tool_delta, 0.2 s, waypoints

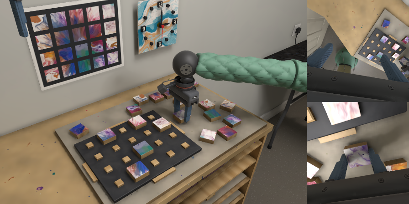R 110 572 759, 1 100 0, -57 0 82, 47. L -314 180 487, 0 100 0, 58 0 81, 110. Camera 611, 0 56 83, 100 -1 0

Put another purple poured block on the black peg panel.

R518475459500500465493 L500500499500500500500
